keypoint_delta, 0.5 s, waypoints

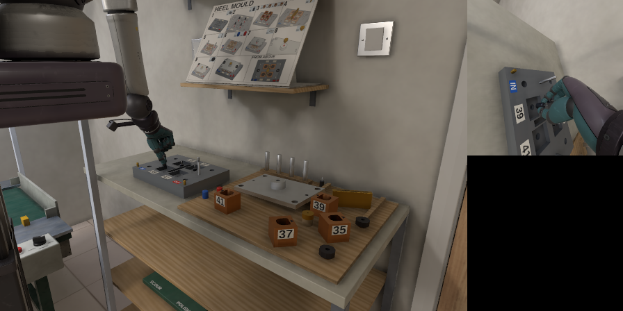R -240 309 966, 26 97 4, -6 -2 100, 2, tips 15 35 124, 16 59 125, 7 45 63, -10 42 56, -22 42 51. Base. Camera 380, 0 29 96, 100 1 0

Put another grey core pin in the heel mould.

R500516499500501505500501496t501514495i502486495m500500500r500500500l501500500 B500500500
